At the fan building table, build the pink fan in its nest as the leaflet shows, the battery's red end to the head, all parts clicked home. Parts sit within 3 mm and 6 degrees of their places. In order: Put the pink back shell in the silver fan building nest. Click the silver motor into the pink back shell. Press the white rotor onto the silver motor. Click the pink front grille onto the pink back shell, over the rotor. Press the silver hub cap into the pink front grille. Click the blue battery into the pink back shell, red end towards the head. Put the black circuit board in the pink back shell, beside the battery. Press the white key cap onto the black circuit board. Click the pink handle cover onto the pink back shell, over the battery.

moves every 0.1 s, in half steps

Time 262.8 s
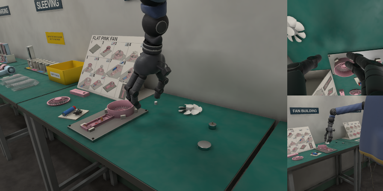C522 R497574428484596523419501442073t500448677i515543678m485542678e536471305

R575502464486568492500t500512500i500488500m500488500
R572504464486568494500t500512500i500487500m500488500
R573504465486568497500t500512500i500489500m500495500e500494497
R573504465484568499500t500512500i500494500m500495500e492470506
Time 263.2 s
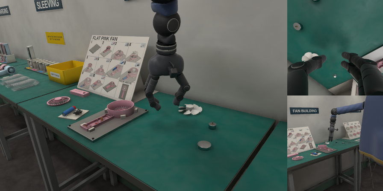C522 R516575419499599517400500494043t500464677i515528678m485529678e537470301

R576502465483568500500t500501500i500498500m500498500e486452509
R577500464484568502500t500509498i500492498m500490498e486460511
R585504460484568502500t500504500i500499500m500498500e490470504
R590506457486566503500t500505500m500499500e493480504
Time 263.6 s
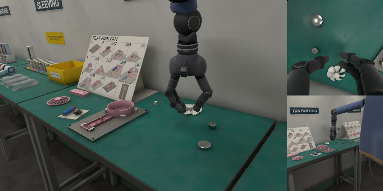C522 R534576410502600506410500543030t500471676i515523678m485524678e535461301

R587506460490558504500t500503500i500499500m500499500e501500499
R577508464493546504500t500502500i500501500m500501500
R556514471494530503500t500501500i500501500
R532516484496516501500
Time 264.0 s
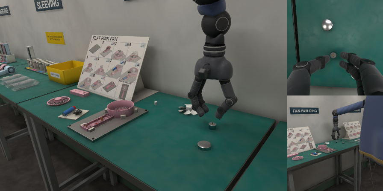C522 R549579403499600501426499567029t500473676i515525678m485525678e537463299

R511512494
R503504497499502499500
R499500499
hold
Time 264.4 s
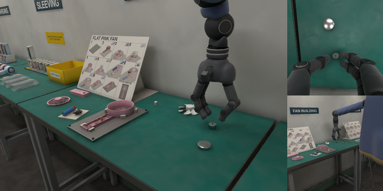C522 R550580402499600500427500569030t500473676i515525678m485525678e537464299

hold
hold
R499512501t500503500i500497500m500497500
R499528501501500499500i500498500m500498500
R497536500i500498500m500498500
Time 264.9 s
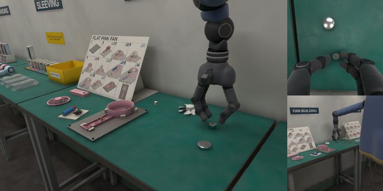C522 R550584402500600500427500569026t500475676i515524678m485524678e537466300

R499532499t500502500i500498500m500499500
R497518500t500499500i500499500m500501500
Rt500500501m500499500
Rt500500501
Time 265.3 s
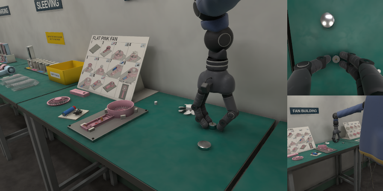C522 R550589403500600500427500569025t500476676i515522678m485523678e538469300

Rt500504500i500496500m500497500
Rt500506499i500495500m500496500
Rt500506499i500495500m500496500
Rt500505500i500495500m500496500
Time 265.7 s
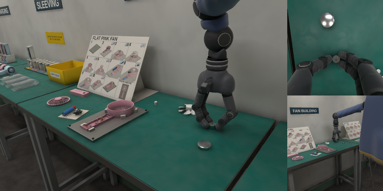C522 R550588403500600500427500569018t500480677i515519678m485520678e538469300

Rt500499500i500499500m500496500
Rt500499500m500499500
Rt500503499i500497499
Rt500508497i500495498m500498499
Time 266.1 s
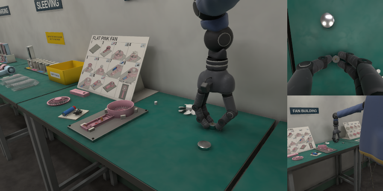C522 R550588403500600500427500569016t500480677i515518678m485518678e538469300

hold
Rt500506498m500497499
Rm500496499
hold
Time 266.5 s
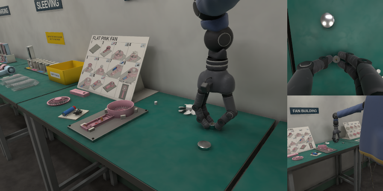C522 R550588402500600500427500569014t500482676i515517678m485518678e538469300

hold
R493482501t500506498
R485468507i500495498e493482507
R458460520
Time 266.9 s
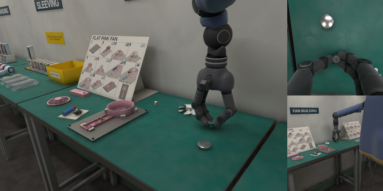C522 R549586403500600501427500569013t500482676i515517678m485518678e537467300

R427462535m500496498e476468538
R406468545e468460550
R397478548e467472557
R396484549e471492555
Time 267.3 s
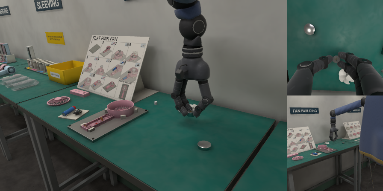C522 R532579411501600500427500569013t500482676i515517678m485518677e532459308

R394488550e471502555
R394486548e469504557
R394486548e468502555
R392486550e464504560
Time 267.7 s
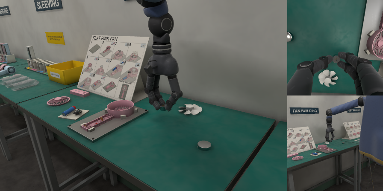C522 R510577422500600501427500569013t500482676i515517678m485518677e525458319

R392488550e458500563
R392488550e445480567
R396488549500500503500e443474564
R397496548e447494563
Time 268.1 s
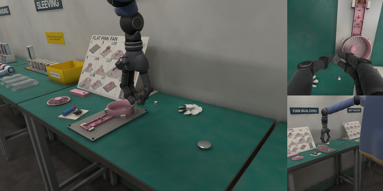C522 R490575431500600500427500569013t500482676i515517678m485518677e514454333

R408508542t500507498m500495499e457514556
R435520529
R468524516i500494499
R487518504i500494498m500495498
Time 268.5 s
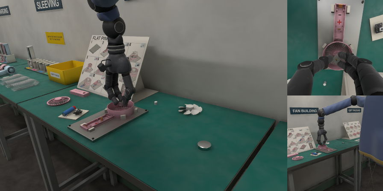C522 R474579439499600500427500569013t500482676i515518678m485518678e507457342

R493508501
R497502500
hold
hold
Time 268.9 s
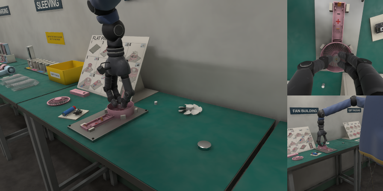C522 R473580439499600500427499569013t500482676i515517678m485518678e507458342

hold
hold
hold
R499498499
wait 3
R497506500501500499500
R497514500
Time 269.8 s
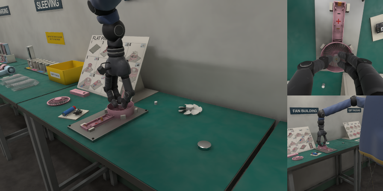C522 R473581439499600501427499569013t500482676i515517678m485518678e508459342

R497518500
R497516500
R497510500
hold
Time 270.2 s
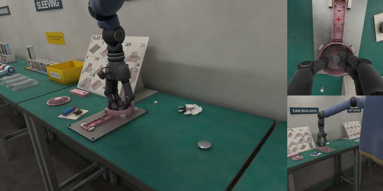C522 R473585439499600501427499569013t500482676i515517678m485518678e508461343

R499498499
hold
Rt500505498i500496499m500496499
Rt500502500i500498500m500499500
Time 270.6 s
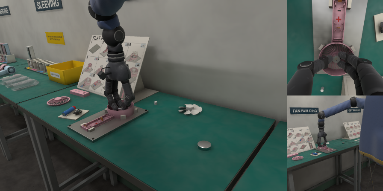C522 R473585439500600501427499569013t500482677i515517678m485518678e508461343

Rt500499500i500501500m500501500
Rt500498500i500502500m500502500
Rt500498500i500502500m500502500
hold
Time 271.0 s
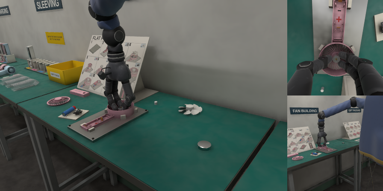C522 R473585439500600501427499569018t500480677i515519678m485520678e508461343

Rt500499500
hold
R497496500
R497492500
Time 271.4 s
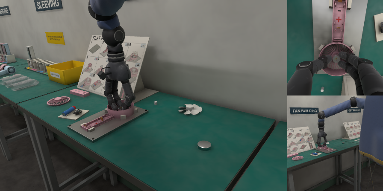C522 R473585439500600501427499569019t500479677i515520678m485521678e508461343

R497488500t500505500i500495500m500496500
R499490499i500494500m500495500
Rm500495500
Rt500502499i500498499m500499499
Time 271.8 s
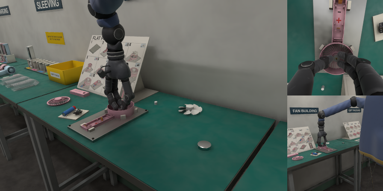C522 R473583439500600501427499569011t500483677i515516679m485517678e508460342

Rt500505498i500497498m500497499
R497504500
R497508500t500505498i500496499m500496499
R497512500
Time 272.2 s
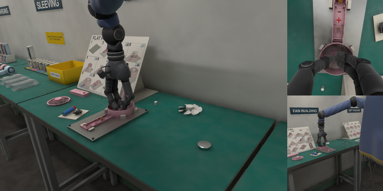C522 R473584439500600501427499569008t500485676i515514677m485516678e508461342

R497516500
hold
hold
R499520499
